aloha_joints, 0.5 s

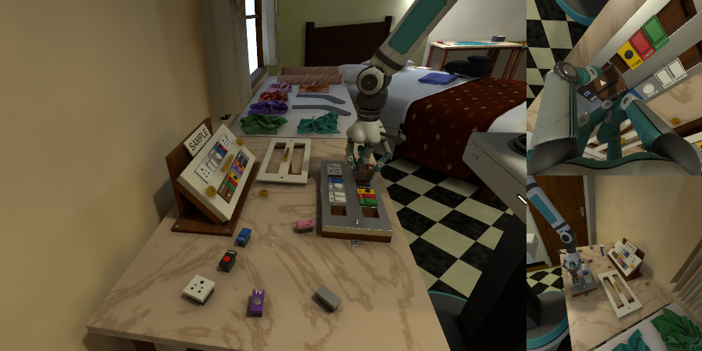R joints 28 15 134 -1 31 -20, 389 -177 887, 0 -1 -100, 99 -12 0, 35, tips 0 -45 147, -20 7 90, 9 13 148, -9 13 147, 14 4 117. Torso joints 669. Base. Camera 541 583 1294, 17 -84 -51, -99 -17 -5
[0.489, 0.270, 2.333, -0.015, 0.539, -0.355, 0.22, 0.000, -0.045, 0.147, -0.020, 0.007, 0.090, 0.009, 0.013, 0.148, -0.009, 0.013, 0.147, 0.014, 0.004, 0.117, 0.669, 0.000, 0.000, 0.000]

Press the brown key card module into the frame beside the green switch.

[0.130, 0.224, 2.441, -0.003, 0.481, -0.122, 0.13, 0.000, -0.030, 0.143, -0.020, 0.007, 0.093, 0.007, 0.005, 0.144, -0.008, 0.004, 0.143, 0.017, 0.005, 0.113, 0.669, 0.000, 0.000, 0.000]
